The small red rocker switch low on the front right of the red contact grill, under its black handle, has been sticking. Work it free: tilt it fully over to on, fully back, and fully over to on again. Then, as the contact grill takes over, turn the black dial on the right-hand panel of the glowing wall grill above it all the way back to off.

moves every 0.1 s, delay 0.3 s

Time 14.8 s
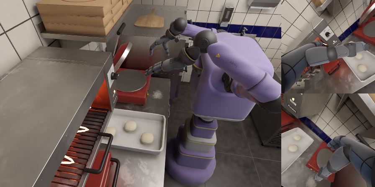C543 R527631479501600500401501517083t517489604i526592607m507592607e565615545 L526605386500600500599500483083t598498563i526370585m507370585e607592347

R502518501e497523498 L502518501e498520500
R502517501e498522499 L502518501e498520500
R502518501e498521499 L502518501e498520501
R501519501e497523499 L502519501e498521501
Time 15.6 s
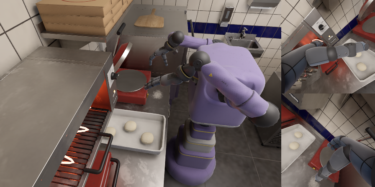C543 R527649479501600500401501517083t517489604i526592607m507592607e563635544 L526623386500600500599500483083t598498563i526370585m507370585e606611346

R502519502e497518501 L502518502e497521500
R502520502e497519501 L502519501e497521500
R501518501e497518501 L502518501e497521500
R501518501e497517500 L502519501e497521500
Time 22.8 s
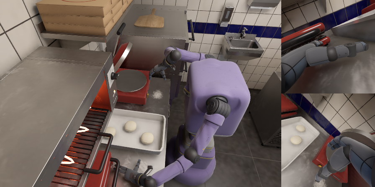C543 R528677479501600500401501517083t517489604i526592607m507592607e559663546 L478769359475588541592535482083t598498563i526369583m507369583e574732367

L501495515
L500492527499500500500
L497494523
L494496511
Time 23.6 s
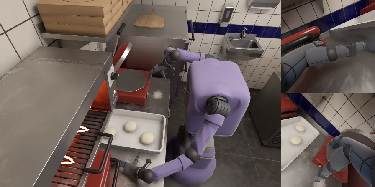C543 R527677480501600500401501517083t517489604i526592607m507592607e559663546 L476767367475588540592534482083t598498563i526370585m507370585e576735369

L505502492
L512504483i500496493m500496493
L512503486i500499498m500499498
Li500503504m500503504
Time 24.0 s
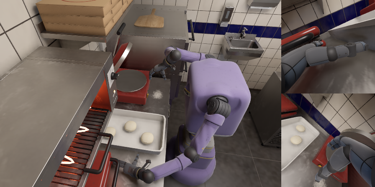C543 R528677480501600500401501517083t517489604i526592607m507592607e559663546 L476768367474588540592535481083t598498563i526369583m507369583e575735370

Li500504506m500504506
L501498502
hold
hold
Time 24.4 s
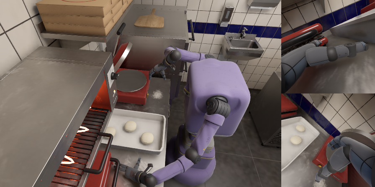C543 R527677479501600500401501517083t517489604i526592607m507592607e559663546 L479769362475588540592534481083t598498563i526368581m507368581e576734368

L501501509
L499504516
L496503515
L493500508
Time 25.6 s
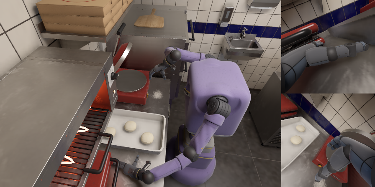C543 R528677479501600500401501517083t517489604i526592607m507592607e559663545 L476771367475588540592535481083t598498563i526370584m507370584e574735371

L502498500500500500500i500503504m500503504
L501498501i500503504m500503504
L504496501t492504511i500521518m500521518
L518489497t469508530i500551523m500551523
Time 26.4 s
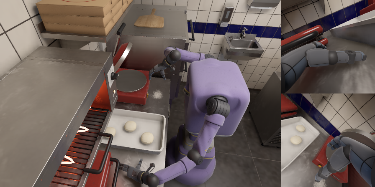C543 R527677479501600500401501517083t517489604i526592607m507592607e558663545 L486765360475588540592534482081t569506591i526410606m507410606e585736365

L528454509t491493499i500512500m500512500
L518451512500498500500t498495499i500512500m500512500
L510449513500494499500t499494499i500505500m500505500
L507449514500492501500t500490500i500504500m500504500
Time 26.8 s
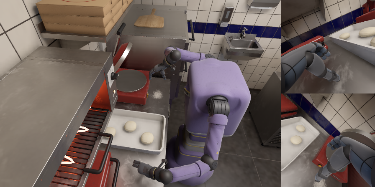C543 R528677479501600500401501517083t517489604i526592607m507592607e559663546 L499751361475588540592535482057t518499606i526426606m507426606e598736359

L506450515499492503500t500497500i500501500m500501500
L506450516498492505500t500494500i500507499m500504500
L505449516498492507500i500501500m500501500
L504450516498491509500t500495500
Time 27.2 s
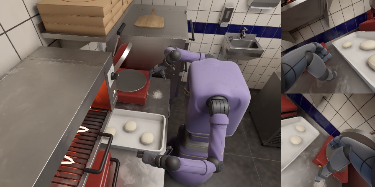C543 R527677479501600500401501517083t517489604i526592607m507592607e559663546 L504729367470588537593536490040t517490606i526435606m507435606e603732355

L503451517498491511500t500494499i500503499m500501499
L502451517497492512500t501485497i500510497m500505499
L501451517497492513500t500499500i500499500m500499500
L500451517498492514500
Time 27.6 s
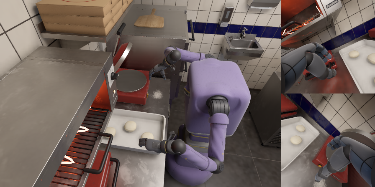C543 R527677479501600500401501517083t517489604i526592607m507592607e559663546 L505708373456585529589546501033t517485606i526436606m507436606e602729352

L498452518498493515500
L497451518497493516500
L496452518498493516500e476482498
L494453518498494517500e474482500
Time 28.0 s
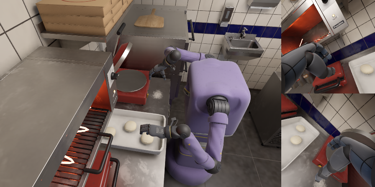C543 R527677479501600500401501517083t517489604i526592607m507592607e559663546 L504686380437575520577563509029t517481605i526437606m507437606e596724350

L492454518498496517500e475481501
L491454519498497518500e474482504
L489454518498498518500e471486509
L487455518498499518500
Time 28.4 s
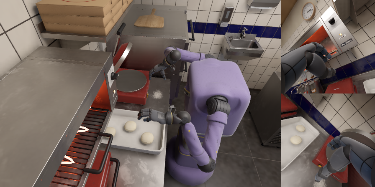C543 R527678479501600500401501517083t517489604i526592607m507592607e559663546 L501666388419558511559580513032t517483605i526436606m507436606e585716349

L486456519497501518500
L484457519497502517500
L482458518497503517500
L481458518496505517500
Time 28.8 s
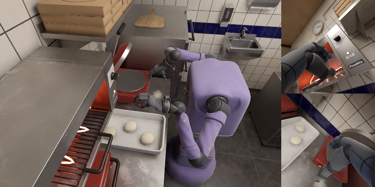C543 R527677479501600500401501517083t517489604i526592607m507592607e559663546 L494645396406534507535593511032t517483605i526436606m507436606e573709352

L480460517495506516500
L484468513496506513500
L489477510497505509500
L495487505
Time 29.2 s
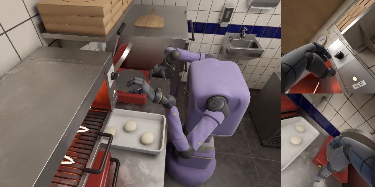C543 R527677480501600500401501517083t517489604i526592607m507592607e559663545 L485627404401511511511599504032t517483605i526436606m507436606e559706362

L500495502500501502500
L502499501500500501500
hold
L500498502t500495500i500504500m500504500
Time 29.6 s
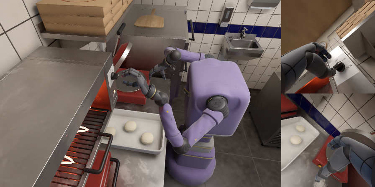C543 R527677479501600500401501517083t517489604i526592607m507592607e559663545 L481618407401500517500600500032t517483605i526436606m507436606e554702367

L493497507
L486497511i500504500m500504500
L484498510t500496500i500504500m500504500
L486498506t500496500i500504500m500504500
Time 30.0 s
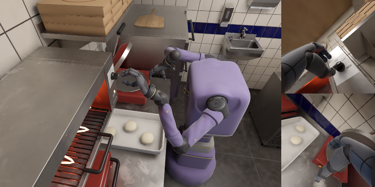C543 R527677479501600500401501517083t517489604i526592607m507592607e559663545 L480618407401500517500600500028t517481606i526438606m507438606e553702367

L491498503i500504500m500504500
L495499502t500497500i500504500m500504500
Lt500496500i500504500m500504500
L501498501t500496500i500504500m500504500
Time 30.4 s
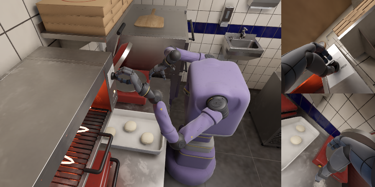C543 R527677480501600500401501517083t517489604i526592607m507592607e559663545 L473618411401500517500600500018t517476606i526443606m507443606e549701373

Lt500496500i500504500m500504500
Lt500496500i500504500m500504500
Lt500501500i500504500m500500501
L502498502502500500500t500494498i500503499m500501499
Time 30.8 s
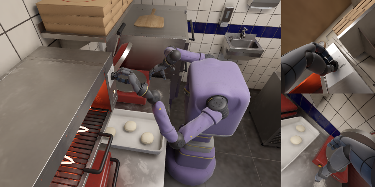C543 R527677479501600500401501517083t517489604i526592607m507592607e559663545 L472618411401500517500600500009t517472606i526448606m507448606e548701374

L501499502515500497500t501482493i500510495m500505497
L501500502531500495500t503472488i500517491m500509496e482519549
L501500503542500493500t504471486i500518490m500510496e481515560
L501500503547499492500i500519489m500510495
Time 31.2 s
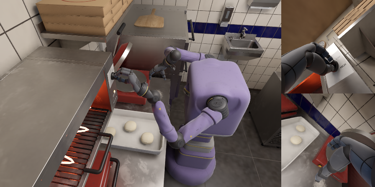C543 R527677479501600500401501517083t517489604i526592607m507592607e559663545 L472618411401500517500600504007t517472606i526449606m507449606e548701374

L501500503550499492500e484496573
L501501503551500491500e489482550
L501500503551500491500t503473487m500511495e491471524
L502500503549499492500e492465508
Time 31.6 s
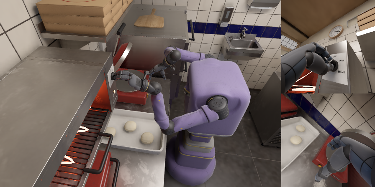C543 R527677479501600500401501517083t517489604i526592607m507592607e559663546 L472618410401500517510577563004t517469605i526450606m507449606e540707399

L502500503543499493500e494466502
L502500503534500494500e496471500
R502499501 L502500503519500496500
L502501503507500498500
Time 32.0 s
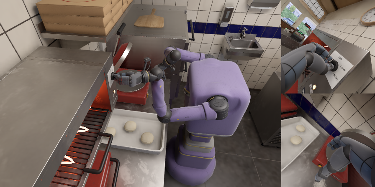C543 R527677479501600500401501517083t517489604i526592607m507592607e559663545 L472618410401499516516506598004t517469605i526449606m507449606e535692413

L502501503
hold
Lt503479491i500516492m500508496
L503500503t501493498i500505498m500503499
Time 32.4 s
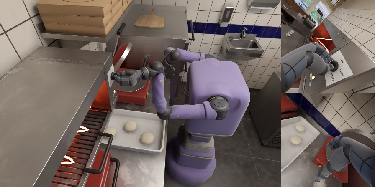C543 R527678479501600500401501517083t517489604i526592607m507592607e558663545 L472617410401499516516488598005t516469605i526449606m507449606e535688413

L503499502t500501500i500499500m500499500
L503499501t500503500i500497500m500497500
L505498500t500505500i500496500m500496500
L508498499t500518500i500486500m500484500e500500495
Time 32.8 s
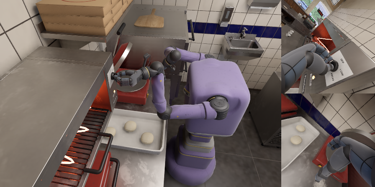C543 R527678479501600500401501517083t517489604i526592607m507592607e559663545 L472617410401499516516488598006t516470605i526448607m507448607e535688413

L513498499t500520500i500483500m500482500
L520498497t500515500
L527498496m500494500
L532498496m500498500
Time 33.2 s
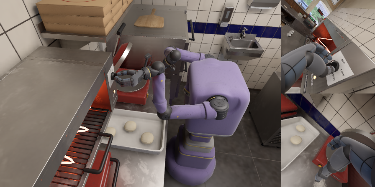C543 R528678480501600500401501517083t517489604i526592607m507592607e559663545 L474617410401499517516488598028t516481606i526437607m507437607e535688412

L535499496
L532499496
L524498497e500499494
L514498499
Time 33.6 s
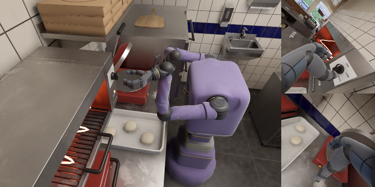C543 R528677479501600500401501517083t517489604i526592607m507592607e559663545 L486617408401499517516488598048t516492606i526428607m507428607e535689411

hold
hold
hold
hold
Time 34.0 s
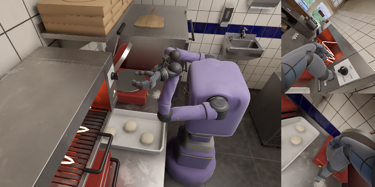C543 R528678479501600500401501517083t517489604i526592607m507592607e558663545 L494618406401499516516488598048t516492606i526428607m507428607e535689409

hold
hold
L502499501
hold
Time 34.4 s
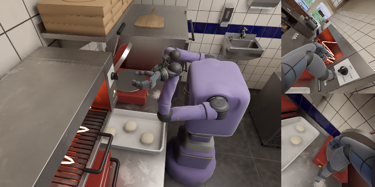C543 R527677479501600500401501517083t517489604i526592607m507592607e558663545 L494618407401500516516488598048t516492606i526428607m507428607e535689409

hold
hold
hold
hold
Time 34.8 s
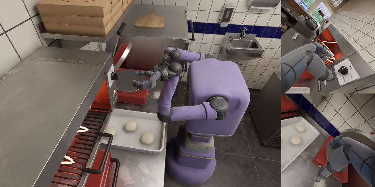C543 R527677479501600500401501517083t517489604i526592607m507592607e558663545 L494618407401500516516488598048t516492606i526428607m507428607e535689409

hold
hold
hold
hold
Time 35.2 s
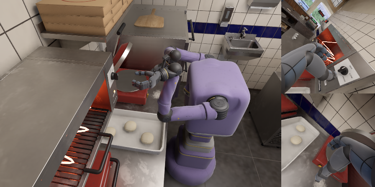C543 R527677479501600500401501517083t517489604i526592607m507592607e558663545 L494618407401500516516488598048t516492606i526428607m507428607e535689409

hold
hold
hold
hold
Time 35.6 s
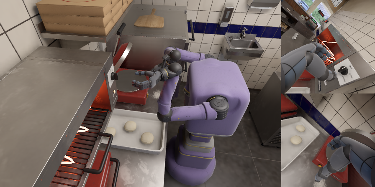C543 R527677479501600500401501517083t517489604i526592607m507592607e558663545 L494618407401500516516488598048t516492606i526428607m507428607e535689409

hold
hold
hold
hold
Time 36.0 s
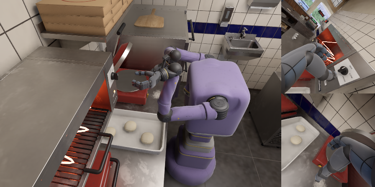C543 R527677479501600500401501517083t517489604i526592607m507592607e558663545 L494618407401500516516488598048t516492606i526428607m507428607e535689409

done
